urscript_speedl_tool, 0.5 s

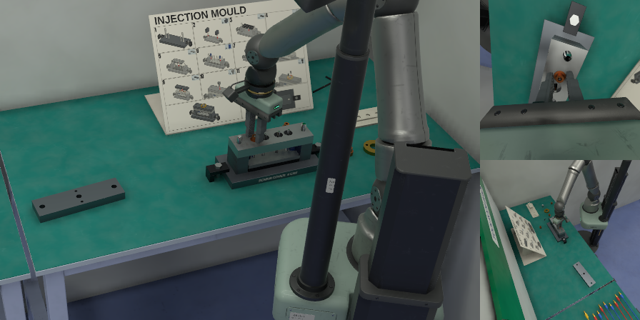R 106 1067 1493, 0 100 0, -71 0 71, 21. Base. Camera 1173, 4 61 79, 100 -7 0

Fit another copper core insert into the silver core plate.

speedl(in_tool([-0.110, 0.031, -0.046, 0.00, 0.01, 0.62]), a=5)
rq_move(185)
set_base([0.000, 0.000, 0.000])
